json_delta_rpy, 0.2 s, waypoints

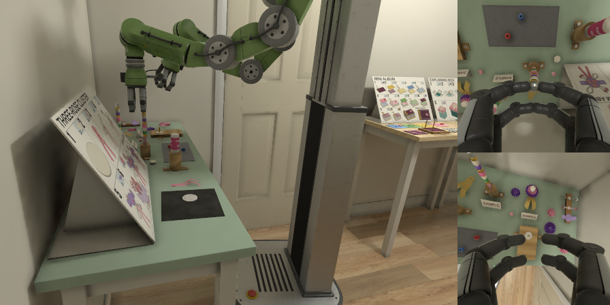R 532 -261 215, 42 -6 -91, 34 -91 22, 22, tips 18 -19 131, 18 19 131, -18 19 131, -18 -19 130. L 570 3 161, -1 1 -100, -16 99 1, 9, tips 18 12 130, 18 -12 130, -18 -6 130, -18 6 129. Base. Camera 336 1015 378, -8 -94 -33, -100 7 4

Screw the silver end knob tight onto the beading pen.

{"right": {"position": {"x": -0.3, "y": 0.0, "z": 0.1}, "thumb": {"thumb_x": 0.0, "thumb_y": -0.1, "thumb_z": 0.0}, "index": {"index_x": 0.0, "index_y": 0.1, "index_z": -0.1}, "middle": {"middle_x": 0.0, "middle_y": 0.1, "middle_z": 0.4}, "ring": {"ring_x": 0.0, "ring_y": 0.6, "ring_z": -0.2}}, "left": {"position": {"x": -1.3, "y": -8.5, "z": 0.2}, "rotation": {"roll": 0.0, "pitch": 0.1, "yaw": -28.0}, "grip": 0.00, "thumb": {"thumb_x": 0.0, "thumb_y": -7.0, "thumb_z": -3.6}, "index": {"index_x": 0.0, "index_y": 10.3, "index_z": -5.8}, "middle": {"middle_x": 0.0, "middle_y": 8.1, "middle_z": -4.8}, "ring": {"ring_x": 0.0, "ring_y": -8.4, "ring_z": -4.8}}}
